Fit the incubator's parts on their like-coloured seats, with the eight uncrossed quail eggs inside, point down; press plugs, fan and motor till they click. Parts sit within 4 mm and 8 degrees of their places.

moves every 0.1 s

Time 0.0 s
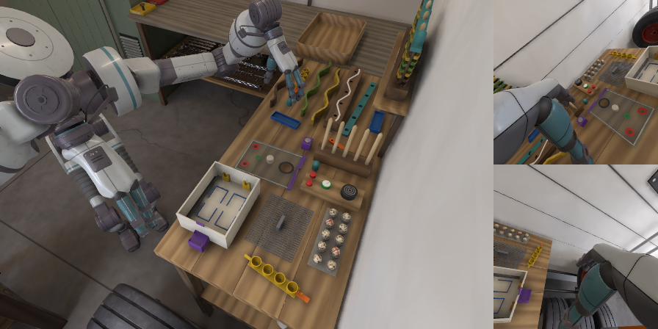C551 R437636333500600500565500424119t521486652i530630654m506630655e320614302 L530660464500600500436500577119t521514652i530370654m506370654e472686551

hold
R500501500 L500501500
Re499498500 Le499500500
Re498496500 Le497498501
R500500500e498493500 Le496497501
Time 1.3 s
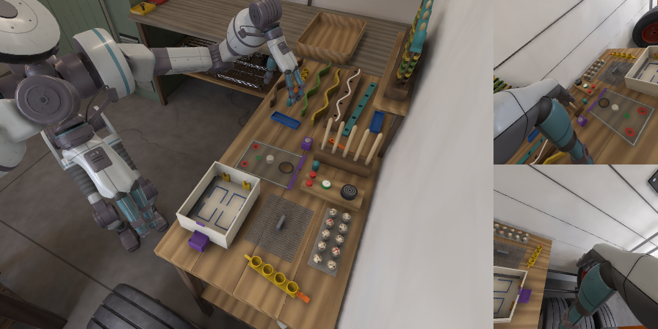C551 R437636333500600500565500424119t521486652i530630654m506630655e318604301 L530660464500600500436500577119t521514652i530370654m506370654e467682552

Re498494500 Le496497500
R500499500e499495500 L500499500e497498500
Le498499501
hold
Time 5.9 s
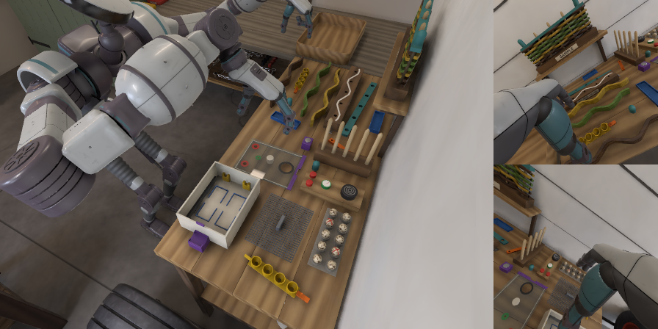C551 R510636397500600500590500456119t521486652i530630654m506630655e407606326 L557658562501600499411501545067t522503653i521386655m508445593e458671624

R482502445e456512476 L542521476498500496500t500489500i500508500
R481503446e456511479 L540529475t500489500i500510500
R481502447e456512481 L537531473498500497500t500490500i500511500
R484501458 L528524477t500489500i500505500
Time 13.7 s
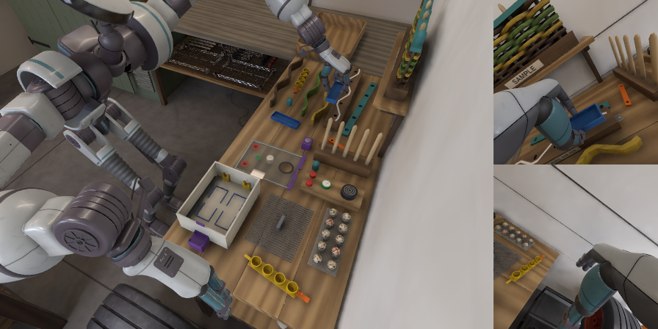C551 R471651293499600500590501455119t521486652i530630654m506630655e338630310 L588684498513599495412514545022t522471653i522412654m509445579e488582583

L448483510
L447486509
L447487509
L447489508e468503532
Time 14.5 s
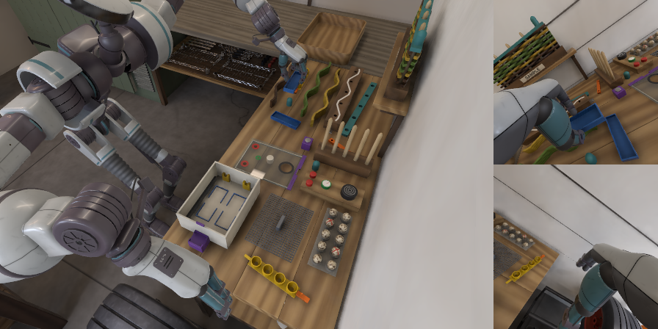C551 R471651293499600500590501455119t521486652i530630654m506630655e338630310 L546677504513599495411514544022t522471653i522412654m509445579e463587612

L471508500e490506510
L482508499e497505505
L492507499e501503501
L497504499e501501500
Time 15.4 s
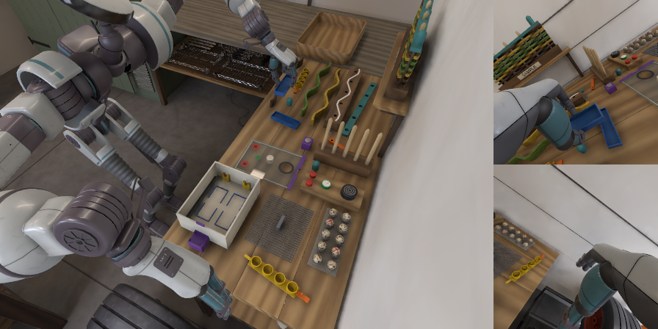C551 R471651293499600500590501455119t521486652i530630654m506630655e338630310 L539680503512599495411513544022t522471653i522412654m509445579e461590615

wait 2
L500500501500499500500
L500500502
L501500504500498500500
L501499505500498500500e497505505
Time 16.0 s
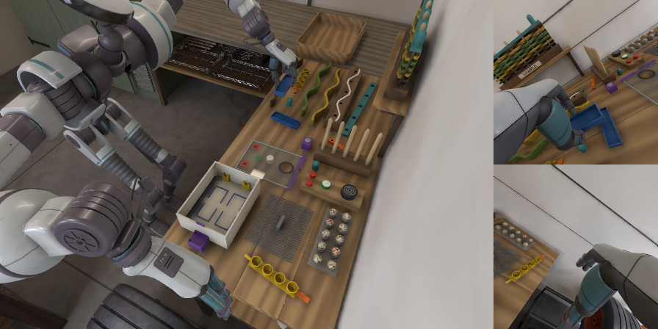C551 R471651293499600500590501455119t521486652i530630654m506630655e338630310 L539680504512599496410512543022t522471653i522412654m509445579e460590615

L501499507500497500500e497509506
L501500508500496500500e496511509
L502501509500496500500e497514508
L502501510500495500500e497517509
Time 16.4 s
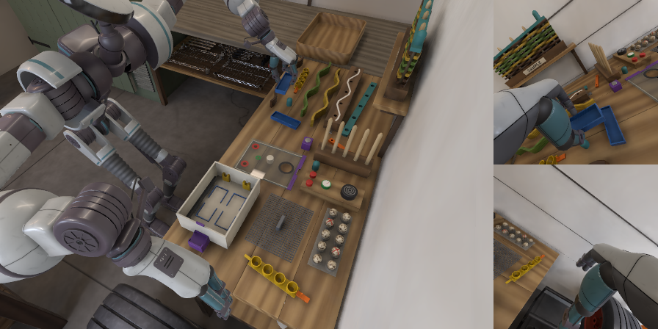C551 R471651293499600500590501455119t521486652i530630654m506630655e338630310 L540680507512599496408513538022t522471653i522412654m509445579e459595619

L501502509500495500500e498521510
L501502508500496500500e499524510
L501503506501496500500e501527510
L500503505501496500500e501529510
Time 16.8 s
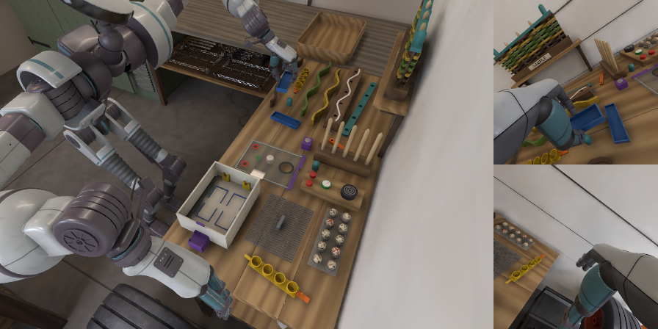C551 R471651293499600500590501455119t521486652i530630654m506630655e338630310 L540681511512599496406512532022t522471653i522412654m509445579e459604623

L499503503500496500500e502532508
L500502502500497500500e502535509
L500504502500498500500e504537505
L500504501501498500500e504538506
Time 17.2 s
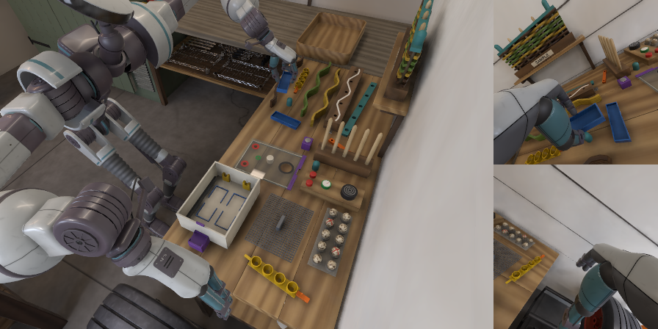C551 R471651293499600500590501455119t521486652i530630654m506630655e338630310 L540682512512599497405512528022t522471653i522412654m509445579e459618626

L499504499501497500500e506537503
L499504498e507536500
L499503497500498500500e505533501
L499503496e507529499
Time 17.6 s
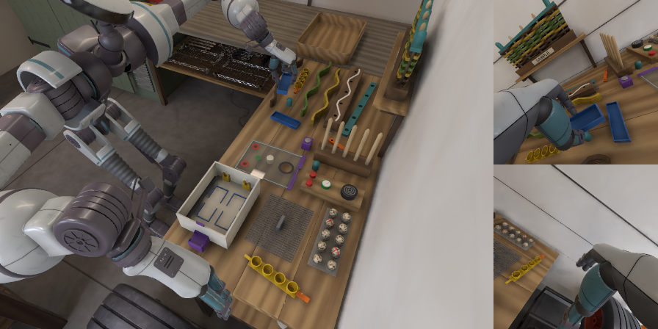C551 R471651293499600500590501455119t521486652i530630654m506630655e338629310 L540684511512599497404512525022t522471653i522412654m509445579e462632626

L498504495500498500500
L498504493e509524496
L498504492e509521494
L498503489500499500500e511519493
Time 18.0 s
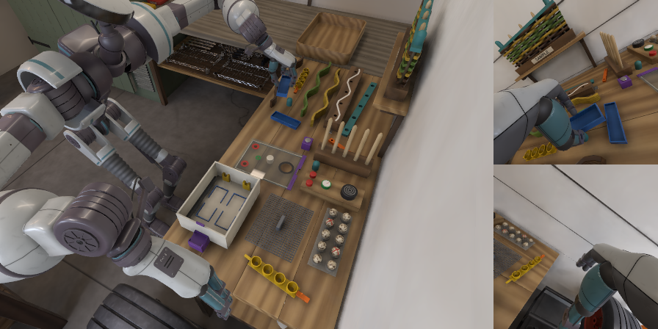C551 R471651293499600500590501455119t521486652i530630654m506630655e338630310 L539685508512599497404512524022t522471653i522412654m509445579e465642625

L497504487500499500500e512519492
L497503485e515519488
L497503484e515516489
L497502482e517516486
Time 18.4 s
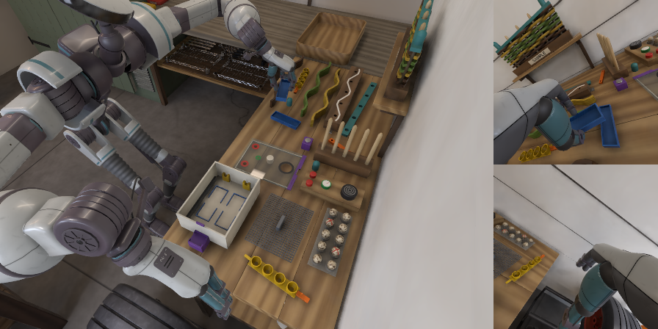C551 R471651293499600500590501455119t521486652i530630654m506630655e338630310 L538687502512599497403512523022t522471653i522412654m509445579e470649620

L497500480500501500500e518514484
L496500478e519513484
L495499476500502500500e520510482
L494498474500503500500e520509482
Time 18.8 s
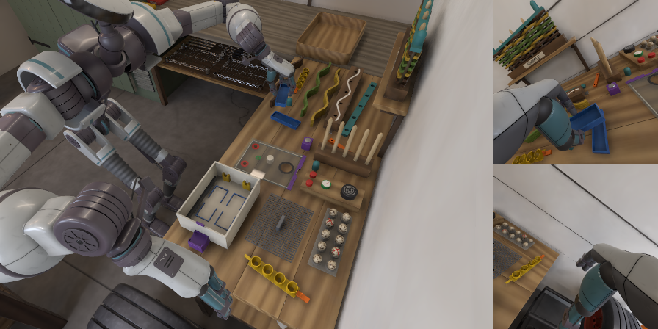C551 R471651293499600500590501455119t521486652i530630654m506630655e338630310 L536687493512599497404512524022t522471653i522412654m509445579e478654614

L494497474500503500500e520505482
L494496474500503500500e521503479
L493495473500503500500e521502479
L492494473500503500500e521501478
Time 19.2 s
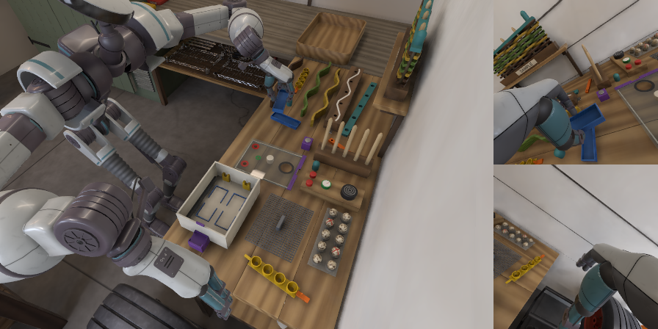C551 R471651293499600500590501455119t521486652i530630654m506630655e338630310 L533685482512599497405512529022t522471653i522412654m509445579e487656605

L492492473499504500500e519498479
L492492474499504500500e518496479
L492491475500504500500e518493480
L492491476500504500500e517492480
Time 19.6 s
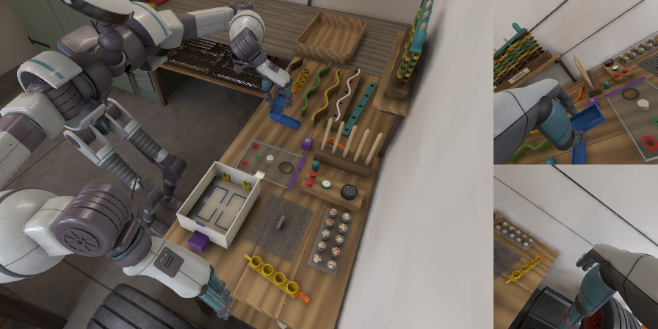C551 R471651293499600500590501455119t521486652i530630654m506630655e338630310 L530682471512599496407512534022t522471653i522412654m509445579e494655597

L492490476500504501500e516491482
L492490478499503501500e514490483
L492490480499503500500e513489482
L491491481500503500500e513490483
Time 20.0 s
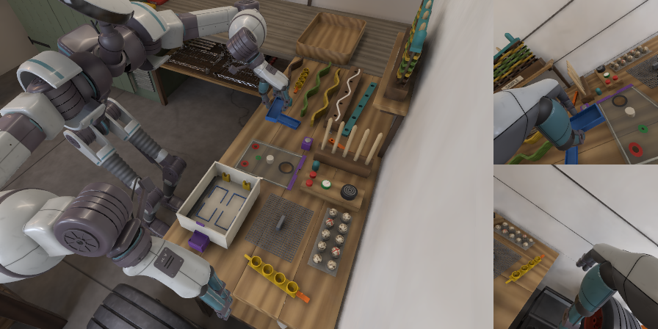C551 R471651293499600500590501455119t521486652i530630654m506630655e338630310 L527679463511599495408512537022t522471653i522412654m509445579e500651589

L492491483500503500500e511489484
L493491484500503500500e509488488
L494492487500503500500e507489489
L494492488e507489491
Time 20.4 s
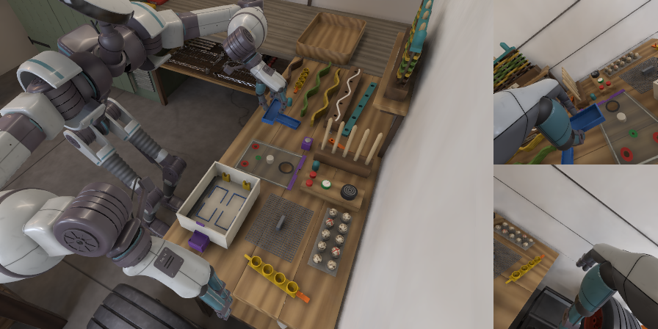C551 R471651293499600500590501455119t521486652i530630654m506630655e338629310 L523674455511599495410512542022t522471653i522412654m509445579e504646583

L494493490499502500500e505491491
L495493491e504491492
L496494492500501500500e505493492
L497495494500501500500e504495494
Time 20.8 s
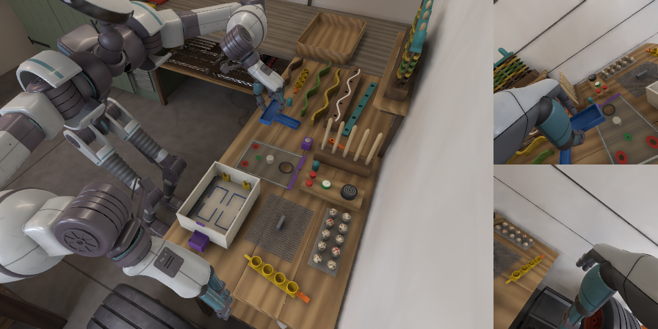C551 R471651293499600500590501455119t521486652i530630654m506630655e338629310 L521672452511599494411513543022t522471653i522412654m509445579e507642580

L497497496e502495497
L498497497500501500500
L499498498t502490499m500499500
hold
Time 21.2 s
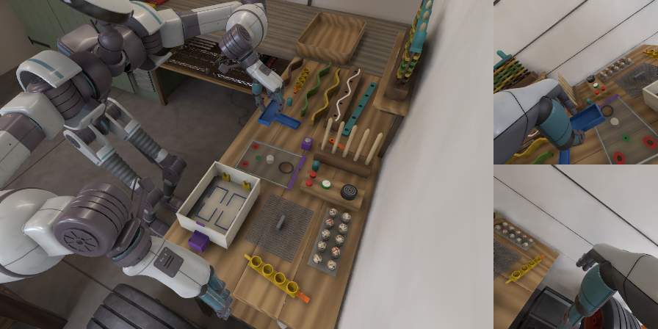C551 R471651293499600500590501455119t521486652i530630654m506630655e338629310 L520671450511599495411512545022t522471653i522412654m509445579e507641579

hold
hold
hold
L494501491
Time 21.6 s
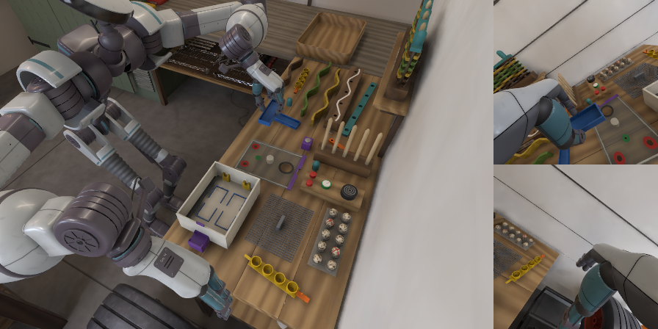C551 R471651293499600500590501455119t521486652i530630654m506630655e338629310 L520671450511599495411512545023t523471654i522412654m509444579e507641579

L488502479499500499500
L481504465
L478507457499500498500e521503448
L476509452e521502440
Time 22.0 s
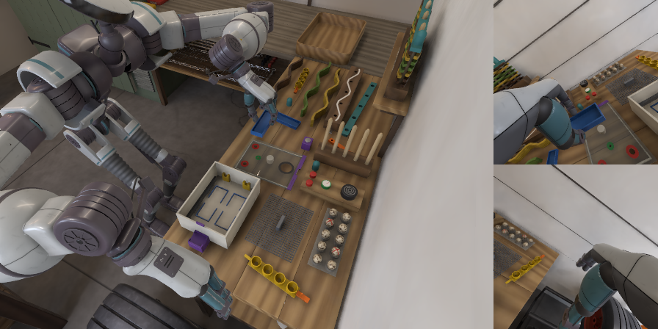C551 R471651293499600500590501455119t521486652i530630654m506630655e338629310 L512673435513599493412515544023t523471654i522412654m509444579e514643564

L475509452499500497500e518503438
L475508451e515504436
L475510452499500498500e511506436
L475510451499500498500e507506434
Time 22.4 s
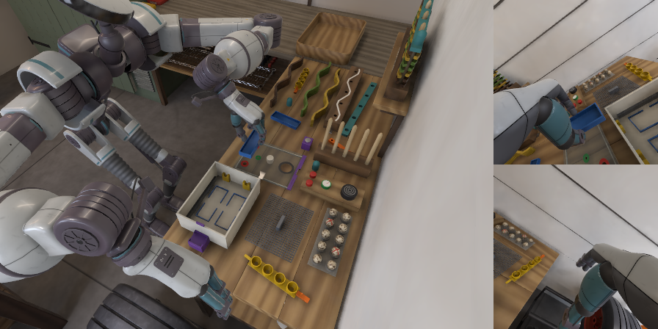C551 R471651293499600500590501455119t521486652i530630654m506630655e338630310 L503676418515599493412517544023t523471654i522412654m509444579e520644538

L475511451499500497500e504506436
L475513452499500498500e500507438
L477516453498499498500e497508441
L478520454498500497500e494511444
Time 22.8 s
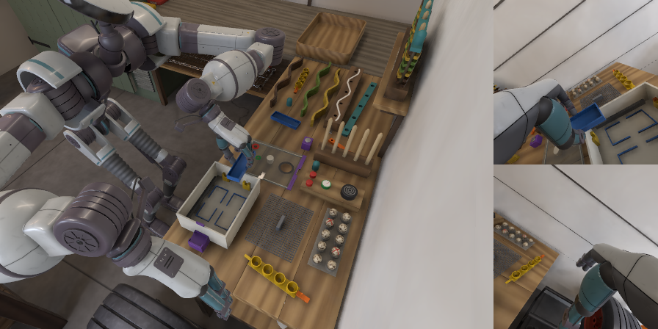C551 R471651293499600500590501455119t521486652i530630654m506630655e338630310 L492682396519598491412521543023t523471654i522412654m509444579e520647512

L479524455498500497500t500489498e492513448
L482530458498500497500e490516454
L486535462498500497500e489519461
L491538472498500497500e490522473
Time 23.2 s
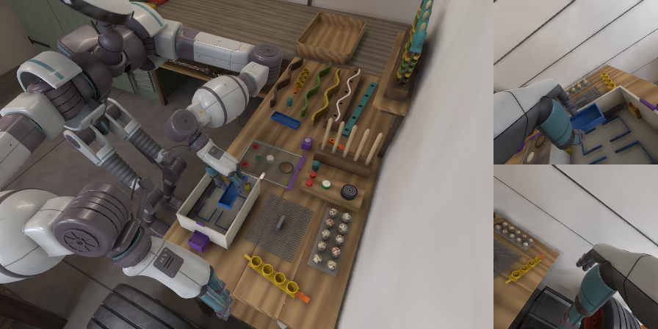C551 R471651293499600500590501455119t521486652i530630654m506630655e338630310 L485695379523597489413526542023t522471653i522412654m509444579e516653493

L495537481498500497500e492520483
L499530490e495515492
L501521496499500498500e497511497
L502511499e499506501
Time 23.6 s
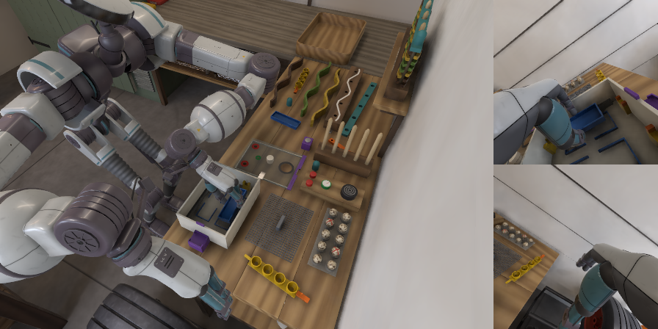C551 R471651293499600500590501455119t521486652i530630654m506630655e338630310 L485706375527596488414529542023t522471653i522412654m509444579e514660488

L501506500e500503502
L500502500
hold
hold
L500500500
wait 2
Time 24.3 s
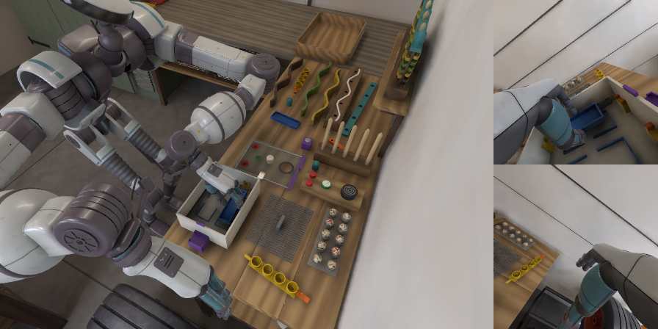C551 R471651293499600500590501455119t521486652i530630654m506630655e338630310 L485707375527596488414529542023t522471653i522412654m509444579e514661488

L497502498500501501500
L495504497500502501500
L494506496500502501500
L496506497
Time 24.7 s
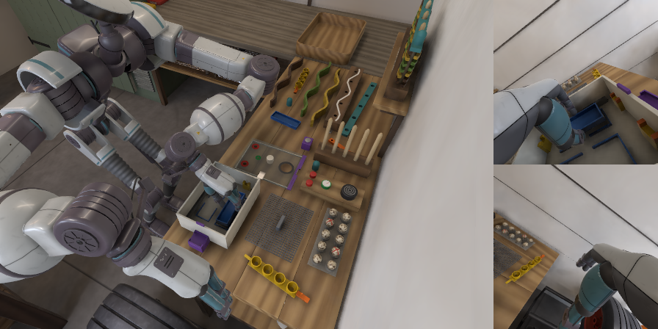C551 R471651293499600500590501455119t521486652i530630654m506630655e338630310 L483709373525596487414528544023t522471653i522412654m509444579e513662487

L497507499
L498506500
L498505501
hold
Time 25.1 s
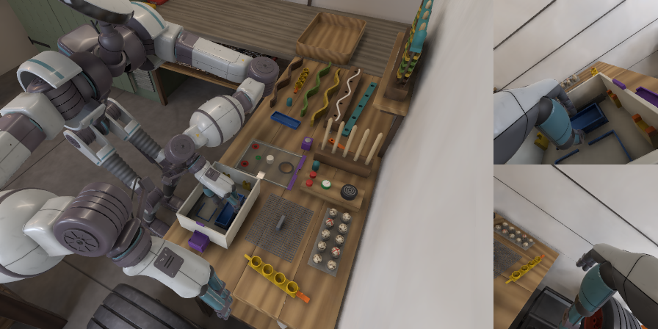C551 R471651293499600500590501455119t521486652i530630654m506630655e338630310 L482711373525596487414528544022t522471653i522412655m509444579e513664487

L499501501
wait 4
Lt500495499i501506499
Lt500501500i500501500
Li500499500
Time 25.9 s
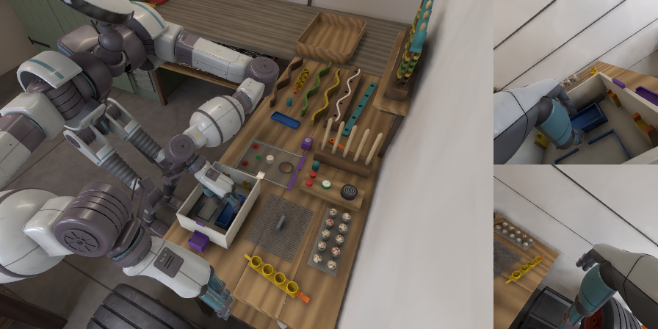C551 R471651293499600500590501455119t521486652i530630654m506630655e338630310 L482711373525596487415528544023t522471653i522410655m509444579e513664487

Lt500501500
Lt500501500i500499500
Lt500502500
Lt500503500i499498500
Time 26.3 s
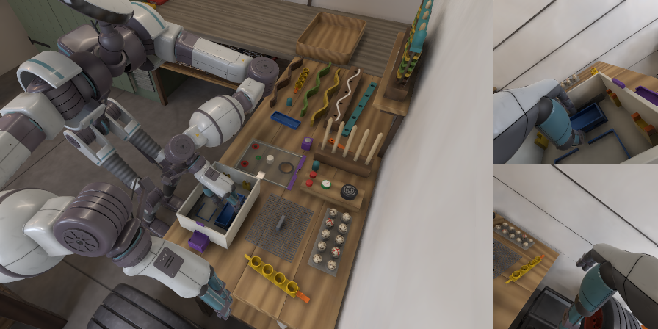C551 R471651293499600500590501455119t521486652i530630654m506630655e338630310 L482711374525596487415528544025t522472653i522409655m509444579e513664487

hold
Li500499500
Lt500502500i500501500
Lt500502500
hold
Lt500502500
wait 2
L499489501501501500500e502491500
